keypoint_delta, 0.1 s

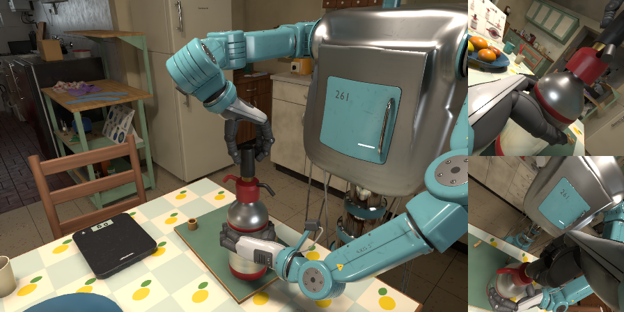R 24 273 582, 2 100 -1, 91 -2 42, 30, tips 16 24 124, 24 68 125, 7 69 125. L 21 461 589, -13 17 98, 99 0 13, 88, tips 15 6 124, 21 -98 125, 4 -97 126. Base. Camera 594, -1 42 91, 100 2 0

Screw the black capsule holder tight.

R502500499516500511475501494t502529491i498485496m499486495 L500500500485500498514500502t501465501i500527502m500515499 B500500500
